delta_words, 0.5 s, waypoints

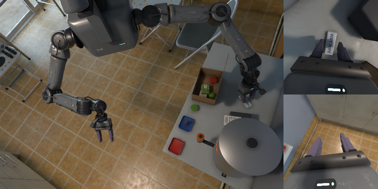R -447 1060 256, 0 67 -74, -100 0 -1, 60. L 391 1169 484, 10 95 -29, -94 0 -34, 45. Base. Camera 1217, -19 88 43, 98 22 0

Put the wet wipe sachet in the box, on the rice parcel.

R right 0 L down 28 tipaway 0 close 9 B500500500
